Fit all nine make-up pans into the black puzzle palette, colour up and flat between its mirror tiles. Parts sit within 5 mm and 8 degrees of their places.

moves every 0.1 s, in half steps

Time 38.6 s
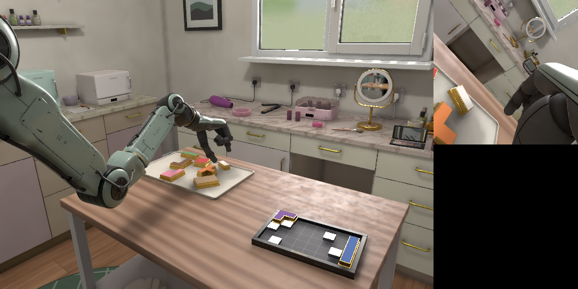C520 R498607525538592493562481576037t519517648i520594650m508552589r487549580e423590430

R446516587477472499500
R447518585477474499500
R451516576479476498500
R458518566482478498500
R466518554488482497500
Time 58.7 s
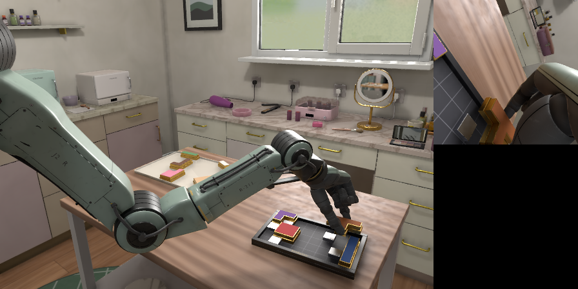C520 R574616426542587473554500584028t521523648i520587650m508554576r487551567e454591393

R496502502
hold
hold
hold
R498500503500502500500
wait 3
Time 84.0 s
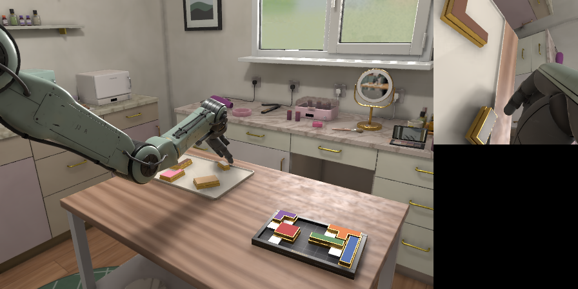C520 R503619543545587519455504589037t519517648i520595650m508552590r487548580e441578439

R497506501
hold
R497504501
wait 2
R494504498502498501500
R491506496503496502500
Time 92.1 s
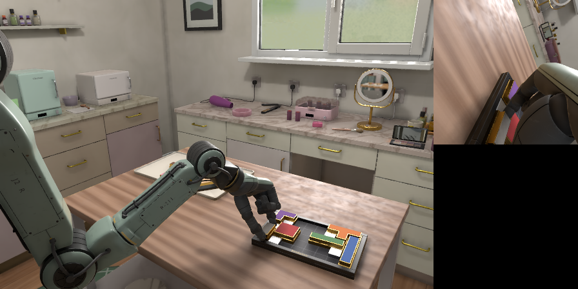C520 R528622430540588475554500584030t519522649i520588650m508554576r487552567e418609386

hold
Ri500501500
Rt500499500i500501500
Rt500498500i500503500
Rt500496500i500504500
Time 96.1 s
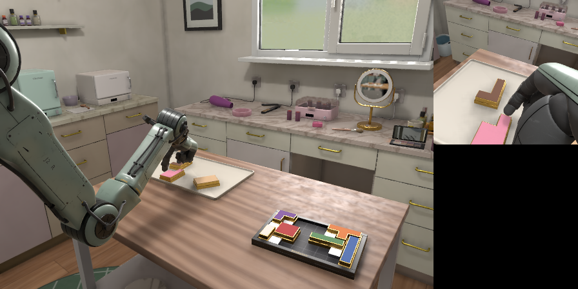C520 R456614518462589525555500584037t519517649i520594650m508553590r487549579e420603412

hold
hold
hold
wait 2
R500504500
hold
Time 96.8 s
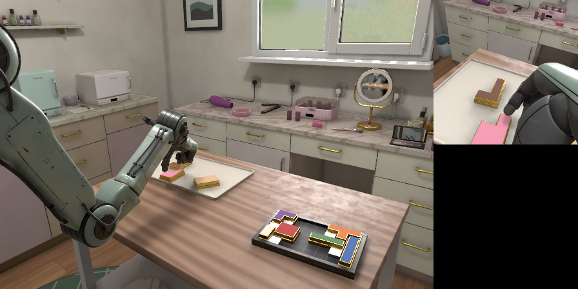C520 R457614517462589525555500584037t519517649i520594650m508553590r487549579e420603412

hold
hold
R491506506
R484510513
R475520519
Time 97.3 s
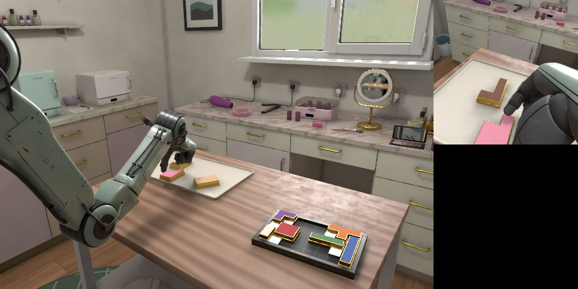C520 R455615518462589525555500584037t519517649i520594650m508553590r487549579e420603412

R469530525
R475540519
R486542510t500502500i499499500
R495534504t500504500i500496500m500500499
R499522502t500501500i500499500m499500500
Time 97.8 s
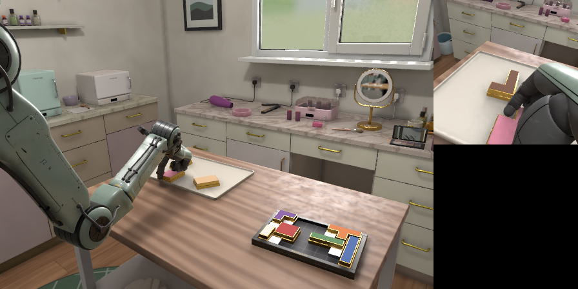C520 R451623522462589525555500584035t519519649i519593650m508553590r487549579e417604411

R499512502
R496506502t500499500
hold
Rt500503500i499496500m501500500
Rt500507500i500493500
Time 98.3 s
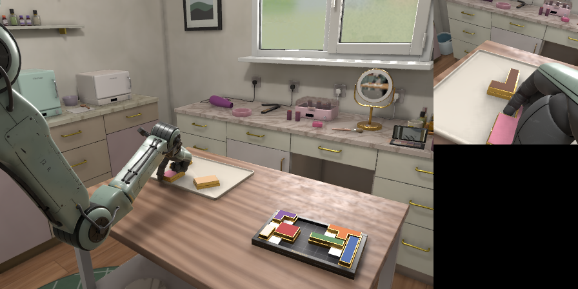C520 R451625522462589525555500584032t519520649i519591650m508553590r487549579e417604410

Rt500510500
Rt500499500i500497500
Rt501503499i501493498m500500499
Rt501509498i502486497m500499496r500500497
Rt501516497i502484497
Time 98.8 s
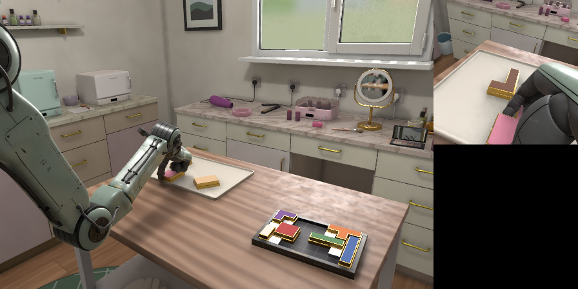C520 R451625522462589525555500584028t520522648i520587650m508552587r487549578e417604410

Rm500500496r500500496
Rt501516497m500500496r500500497
Rm500500496r500500497
Rm500500496r500500497
hold
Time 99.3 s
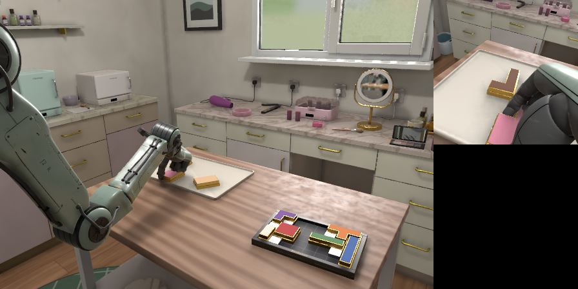C520 R451625522462589525555500584027t520523648i520587650m508552581r487549573e417604410

Rt501515498m500500496r500501497
R499498502
R499486502m500501497r500501497
R508474491500504500500
R526466469500512500500m500502498r500501498
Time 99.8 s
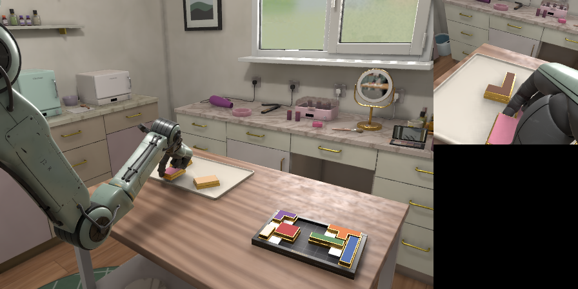C520 R452621521462589525556500583028t520523649i520587650m508553577r487550569e417604410

R545468448500520500500
R559476434500526500500
R565484428500530500500
R568490425497530501500
R568494425497530501500
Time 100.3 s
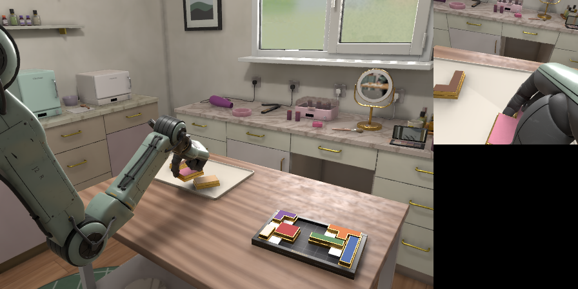C520 R469614503469589534574500567029t520523649i520587650m508554575r487551568e417607401

R568496425498532499500
R567498422498532499500
R568498425498530499500
R568500425498530499500
R568500425498532499500
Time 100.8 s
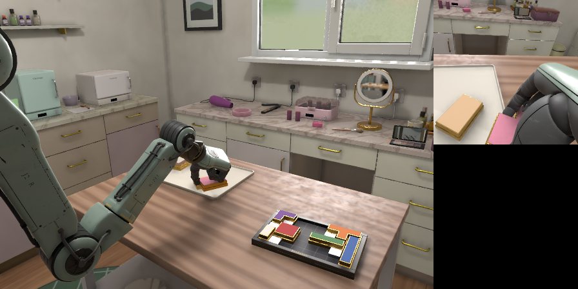C520 R491613480482589542592500540029t520523649i520587650m508554575r487551568e416609393

R568500425498532499500
R568502425498532499500
R568504425498532499500
R569502426498532499500
R569502426498532499500
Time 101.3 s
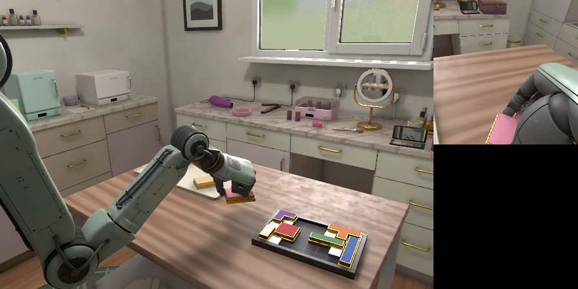C520 R509612462494589546599500514029t520523649i520587650m508554575r487551568e417609389

R568504428498532499500
R568504428498532499500
R569504426498532499500
R567506427498532499500
R568506428498532499500
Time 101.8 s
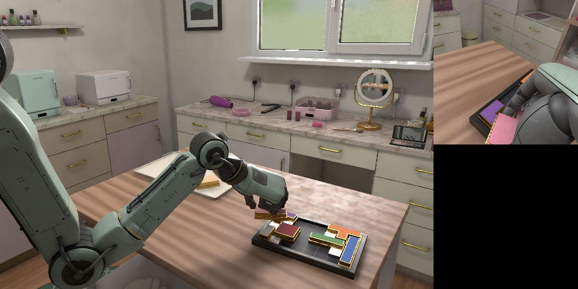C520 R529613441507589545599500484029t520523649i520587650m508554575r487551568e422608387

R568506428498532499500
R568508428498532499500
R565508433498530499500
R559510438498528499500
R549510449498524499500
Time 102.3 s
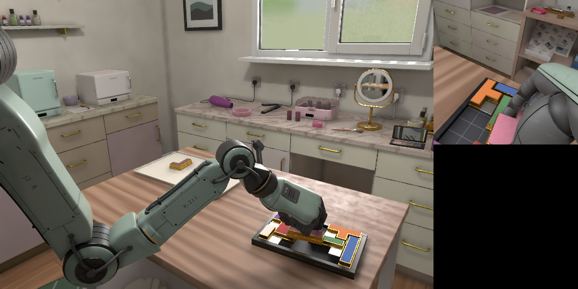C520 R550615420520589541589500455029t520523649i520587650m508554575r487551568e430606387

R537512460498518499500
R525510474498512499500
R515510486498508499500
R506508494
R500506500498502499500
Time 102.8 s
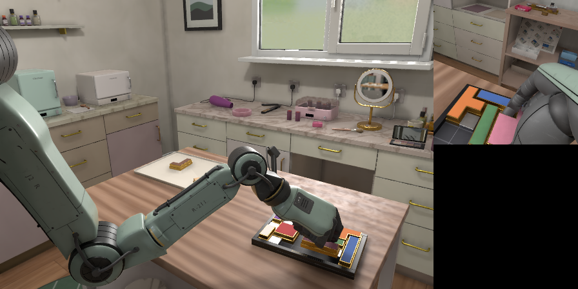C520 R556617414524589539585500448029t520523649i520587650m508554575r487551568e434605386

hold
hold
R498500503
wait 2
R497498505
hold
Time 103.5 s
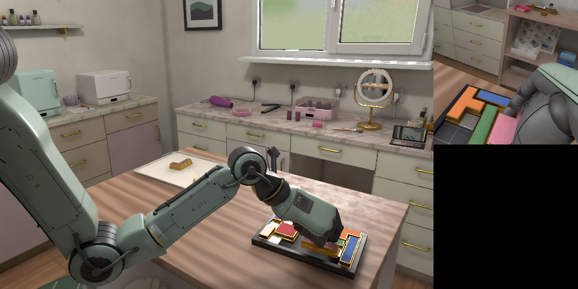C520 R556617414524589538585500447029t520523649i520587650m508554575r487551568e433605386

hold
hold
R498506503497500505500
R498512503492500509500
R498518503490500508500
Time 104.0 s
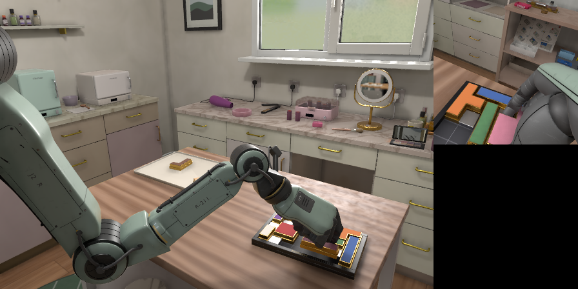C520 R555619414521591535585501447029t520523649i520587650m508554575r487551568e435604387

R498522503494500506500
R498518503496500502500
R499512502
hold
R499504502
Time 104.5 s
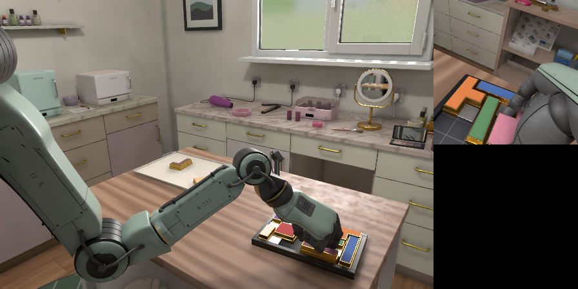C520 R556622414519593533585501447029t520523649i520587650m508554575r487551568e436604388

R502502504
R504502505
R501502503501500498500
R497502501504500498500
R497502501505500496500
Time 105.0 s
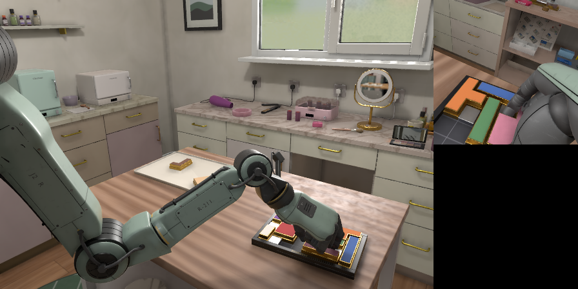C520 R557622414520592534585501447029t520523649i520587650m508554575r487551568e436604387

R497504501504500498500t501512498i502489498
Rt500504500i500496500
Rt500499500i500501500
hold
R496504502500500500500i500501500
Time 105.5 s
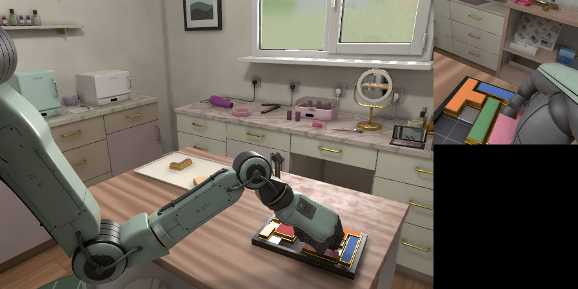C520 R556622414521591536585501447032t519521649i520588650m508554575r487551568e435605387

Rt501500500i500502500
Rt500498500i499504500
Rt500496500i499506500m500499504r500499503
Ri499507500m500498508r500499506
Rt500499500i500507500m500498509r500497508
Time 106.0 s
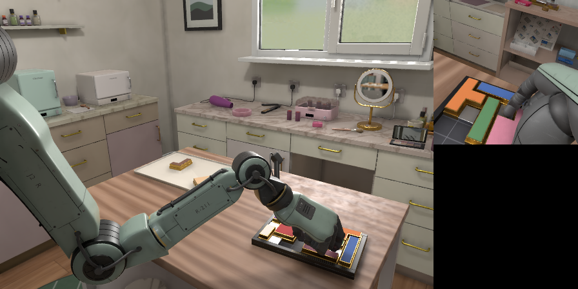C520 R556622414521591536585501447036t519517649i519593650m508553581r487550572e434605387

Ri500505500m500499508r500499507
Rt500501500m499500506r500499505
Rr500500503
Rr500500502
Ri499501500m500500501
R499500504
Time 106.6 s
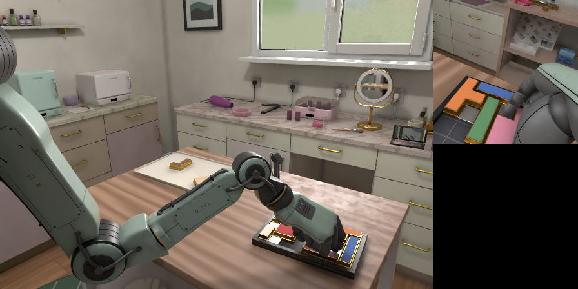C520 R556622414521591536585501447037t519518649i519596650m508552589r487548579e434605387

R499490504
R496476507498498499500i500499500
R478464529492492497500i500498500
R462460556486484493500t500497500i500501500
R448466576480476491500t500493500i500505500
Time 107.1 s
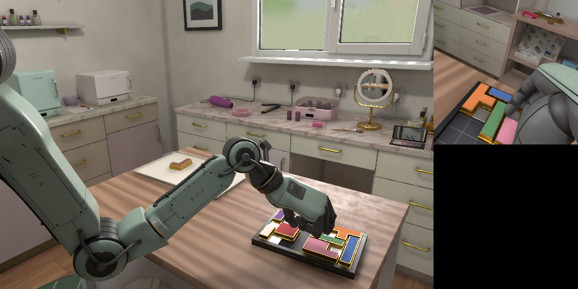C520 R551614422522593531589494455038t519517649i519596650m508552589r487549580e434605389

R443472584478474490500t500490500i500509500
R439478589477474487500t500489500i500510500
R438482591477472487500t500491500i500508500
R437486593479472488500
R434488593480474487500t500498500
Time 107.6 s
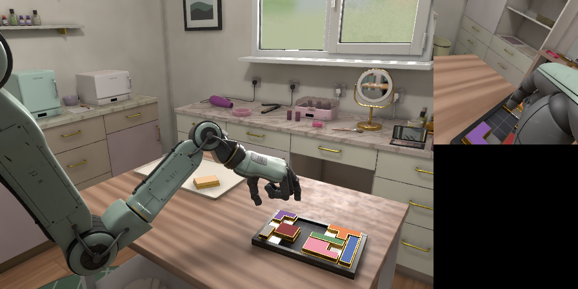C520 R535608445528595517595476481057t519504649i519608650m508552589r487549580e425606395

R434490593482474488500
R434490593483474489500
R436492592484474492500
R436494592484474492500
R437496593484476492500
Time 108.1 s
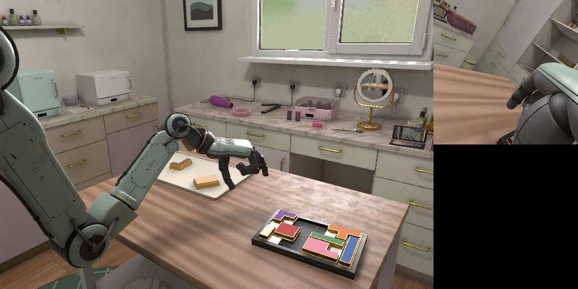C520 R519605467534594509593465507058t519504649i519608650m508552589r487549580e419607400

R436498592485476494500
R436500592486476495500
R436502592485476497500
R437502593484474499500
R437504593483474500500
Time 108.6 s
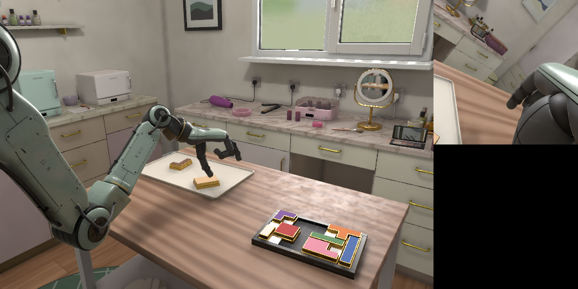C520 R500604493538593502586464536058t519504649i519608650m508552589r487549580e416604410

R438506591483476503500
R438508591483476503500
R437510593481474504500
R436512592479474503500
R437512593478474504500
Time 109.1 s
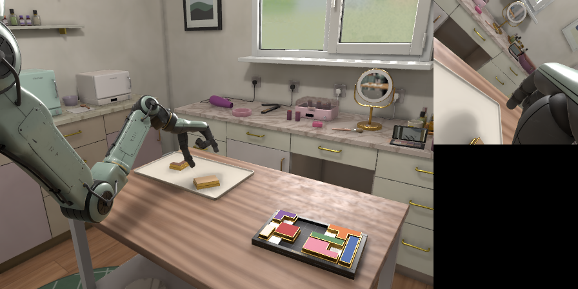C520 R484606515537593494577474558058t519504649i519608650m508552589r487549580e414598426

R438514591476472503500
R439514589476472503500
R441518588476474503500
R445518581477476501500
R451520573480478501500
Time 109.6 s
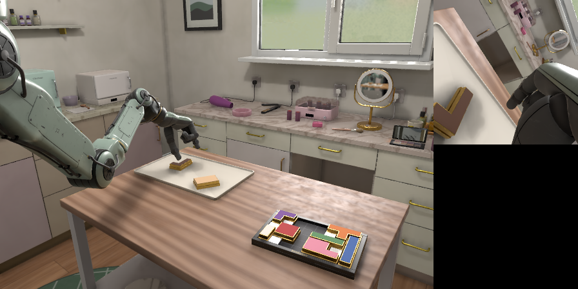C520 R468609538538590481560492580058t519504649i519608650m508552589r487549580e411585444

R461520558486482500500
R471518543490486500500
R483518529493490500500
R490516518497494501500
hold
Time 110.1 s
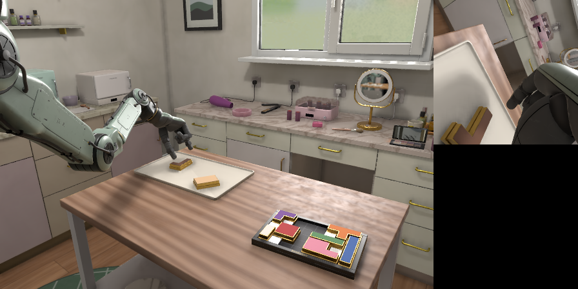C520 R461613548541588476550500587058t519504649i519608650m508552589r487549580e409577452

hold
R498504503500500500500
R498504503
R499506504
R501514503
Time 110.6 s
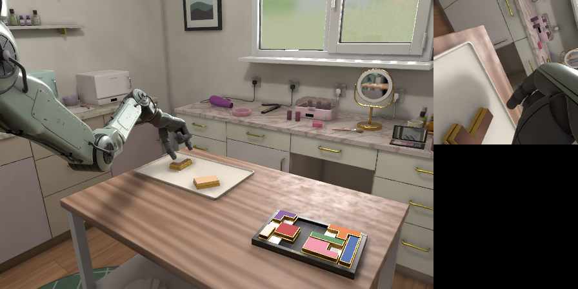C520 R461613549541588477550500587058t519504649i519608650m508552589r487549580e409578452

R499524504
R499540504
R499550504t500501500i500499500
R498544503t500503500i500497500
R498528503t500507500i501493500m500500497r500500498
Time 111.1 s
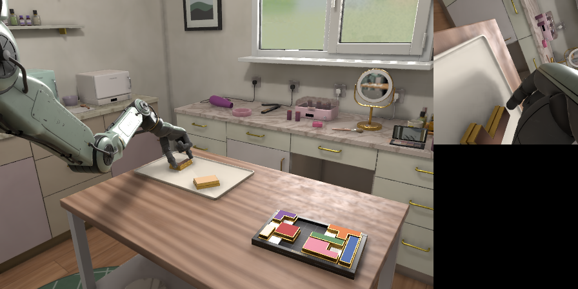C520 R461623549541588476550500587056t519504649i519607650m508552589r487549580e409578451

R499514502t500501500i500499500m500501500r500500501
R499508502i500502500m500500501r500500501
Rt500497500i500504500r500500501
Rt500501500i500498500
Rt500505500i500494500
Rt500509500i500490500
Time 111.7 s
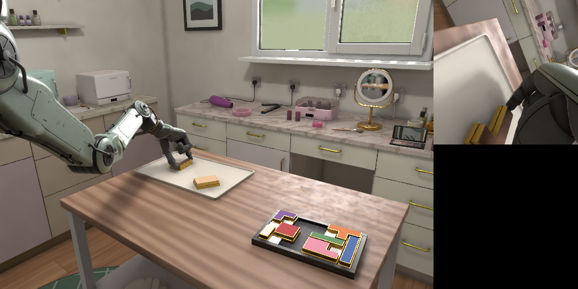C520 R461624549541588477550500587052t519507649i519604650m508552590r487549580e409579451

Rt500504500i500495500
Rt500504500i501495500m500500499r500500499
Rt500510500i501490500m500500496r500500496
Rt501516499i502485499
Rm500500496r500500496
Rt500517499i501483499m500500496r500500497
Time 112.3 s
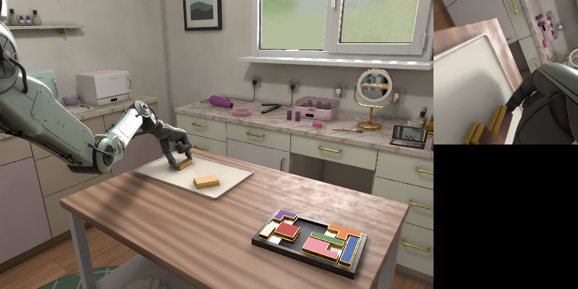C520 R461624549541588477550500587048t520509649i520601650m508552585r487549576e409579451

Rt500517499r500500497
Rm501500496r500500497
Rt501517499m501500496r500501497
hold
R498506503m500500497r500501497
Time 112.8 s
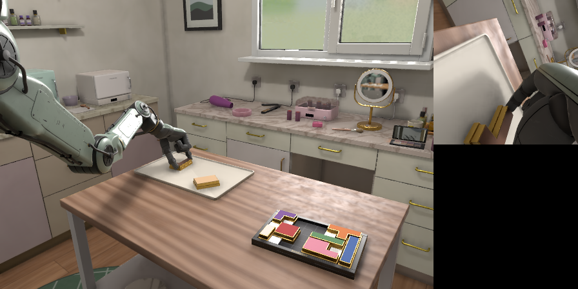C520 R461624549541588477550500587048t519510649i519601650m509552579r487549571e409579451

hold
Rm500501498r500501498
R501506503
Rm500502498r500502499
hold
R498500503
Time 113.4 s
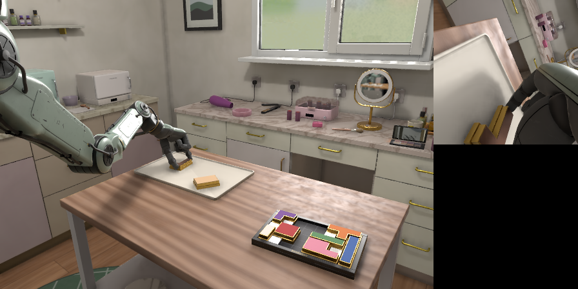C520 R461624549541588477550500587049t519510649i519601650m508554576r487552568e409579451

R498488503
R507474490
R522466467
R539470442
R550476425
